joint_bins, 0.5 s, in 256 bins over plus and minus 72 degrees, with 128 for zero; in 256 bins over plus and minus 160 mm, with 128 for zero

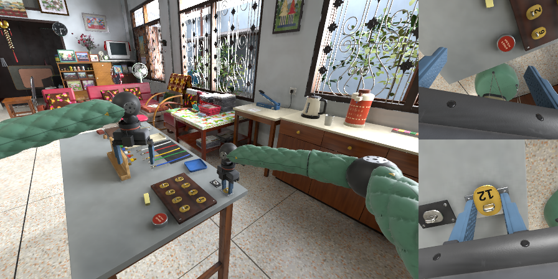R joints 85 25 -98 76 -92 79 -77, 920 -80 16, 0 0 -100, -78 -62 0, 35. L joints 95 53 -84 105 -85 98 -127, 764 282 268, 0 0 -100, 0 -100 0, 110. Torso joints 583. Camera 158 3 617, 92 1 -40, 1 -100 0

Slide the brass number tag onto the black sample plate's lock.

129 128 129 129 129 129 128 63 128 128 128 128 128 128 128 255 128
